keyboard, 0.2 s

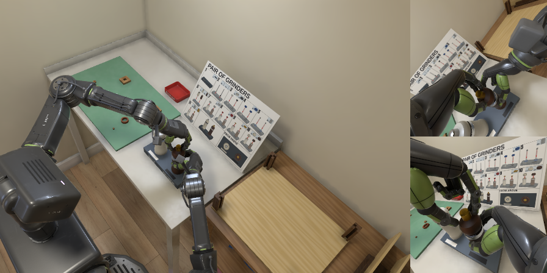R -26 1004 694, -60 61 51, 65 0 76, 41, tips 16 17 124, 24 73 126, 6 73 125, -10 43 56, -22 42 51. L -34 932 698, -1 100 0, -96 0 -28, 28, tips 15 -25 124, 24 -69 125, 7 -68 125, -10 -40 63, -22 -40 57. Base. Camera 1113, 6 78 63, 100 -7 0

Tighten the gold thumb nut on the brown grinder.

R> x15 L> q21 ring 0 0 1 little 1 0 1
